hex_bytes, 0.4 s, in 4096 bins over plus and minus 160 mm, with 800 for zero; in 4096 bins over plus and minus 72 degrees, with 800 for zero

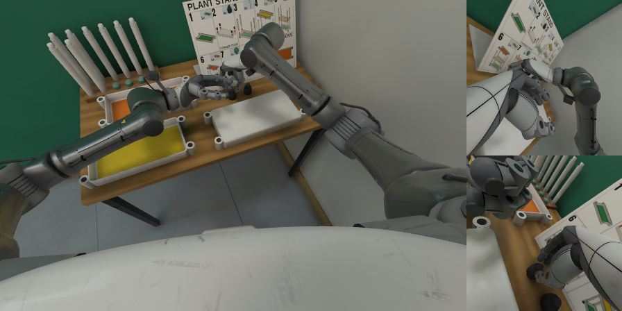R -4 540 586, 0 100 -1, -86 1 50, 19, tips 16 33 134, 25 67 135, 7 68 135, -11 43 71. L -21 417 448, 99 0 -16, -16 -26 -95, 45, tips 14 -20 134, 25 -81 135, 6 -81 135, -11 -44 71. Base. Head -6 61. Camera 589, 0 88 48, 100 0 0

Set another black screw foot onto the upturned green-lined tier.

8007FA81E800800800ED48008238008017B28018007C0801800800800800800800800800800904800800800800800800800800800800800800800800800800800
